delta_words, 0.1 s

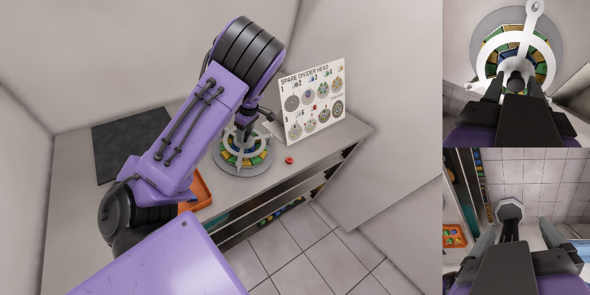R 371 244 -4, 0 100 0, 62 0 -79, 94. L 96 525 538, 0 100 0, 66 0 75, 52. Base. Head 52 48. Camera 629, 0 74 67, 100 0 0

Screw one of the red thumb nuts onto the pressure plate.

R right 0 L left 2 up 21 near 1 tipaway 0 B500500500
